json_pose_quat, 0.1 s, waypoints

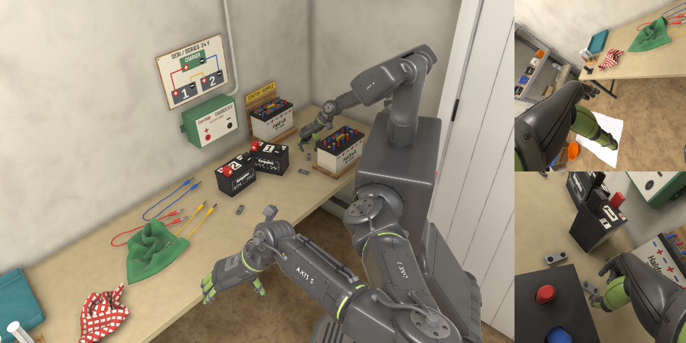R 422 -522 51, -1 0 -100, 95 30 -1, 29, tips 15 17 125, 15 77 125, 7 44 74, -10 40 66, -21 39 59. L 298 399 305, -1 1 -100, -96 -29 1, 96, tips 15 12 123, 21 -106 124, 4 -106 125, -13 -107 122, -28 -104 102. Base. Camera -21 816 1040, 37 -70 -61, -91 -40 -10
{"right": {"position": [0.422, -0.522, 0.051], "rotation": [0.004, -0.590, -0.807, 0.001], "gripper": 0.029, "thumb": [0.015, 0.017, 0.125], "index": [0.015, 0.077, 0.125], "middle": [0.007, 0.044, 0.074], "ring": [-0.010, 0.040, 0.066], "little": [-0.021, 0.039, 0.059]}, "left": {"position": [0.298, 0.399, 0.305], "rotation": [0.000, -0.802, 0.597, 0.006], "gripper": 0.096, "thumb": [0.015, 0.012, 0.123], "index": [0.021, -0.106, 0.124], "middle": [0.004, -0.106, 0.125], "ring": [-0.013, -0.107, 0.122], "little": [-0.028, -0.104, 0.102]}, "base": [0.000, 0.000, 0.000]}

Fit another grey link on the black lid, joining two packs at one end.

{"right": {"position": [0.422, -0.522, 0.050], "rotation": [0.004, -0.589, -0.808, 0.001], "gripper": 0.027, "thumb": [0.015, 0.019, 0.125], "index": [0.015, 0.074, 0.125], "little": [-0.021, 0.039, 0.060]}, "left": {"rotation": [-0.001, -0.802, 0.598, 0.007]}}
